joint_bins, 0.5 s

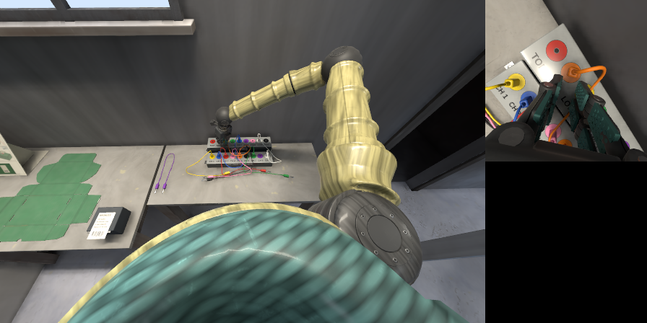R joints 100 49 52 106 74 49 -128, 751 -270 109, 24 4 -97, 19 -98 1, 23. Torso joints 817. Base. Head -30 54. Camera 114 -37 835, 50 -29 -81, -51 -86 0

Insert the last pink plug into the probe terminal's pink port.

147 143 127 153 132 142 130 53 128 128 128 128 128 128
